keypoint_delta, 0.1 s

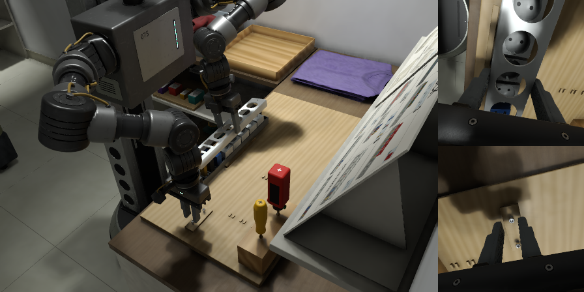R -129 834 723, 0 100 0, -81 0 58, 22. L -21 790 1045, 14 98 -10, 80 -17 -57, 57. Base. Camera 1659, -4 64 77, 100 7 0

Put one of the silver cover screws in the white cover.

R500505501 L499505500492502505508499494 B500500500
